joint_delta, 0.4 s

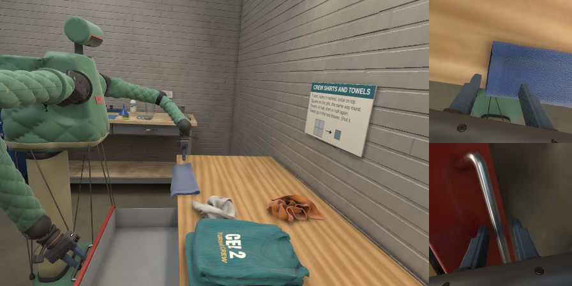R joints 27 96 -114 122 -63 -45 51, 223 -596 698, 67 0 -74, -74 0 -67, 34. L joints 76 52 -100 120 72 -71 71, 610 178 862, 0 -9 -100, 0 -100 9, 55. Torso joints 752. Base. Camera 542 -1460 1387, 16 96 -24, 99 -14 7

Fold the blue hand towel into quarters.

R490517493514479491509500 B500500500
